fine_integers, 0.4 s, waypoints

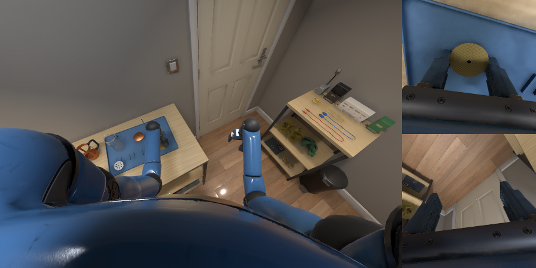R 517 -138 1034, 20 4 -98, -9 100 2, 94. L 460 351 898, 0 0 -100, -65 76 0, 59. Base. Camera 98 13 1749, 50 9 -86, 18 -98 0
51720,-13847,103416,-1252,29357,423,9400,46018,35147,89813,10864,-29452,43,5872,0,0,0

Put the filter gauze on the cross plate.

51664,-13866,103443,-1251,29350,429,9400,47257,36672,93751,10876,-29472,19,5656,-13,2,3
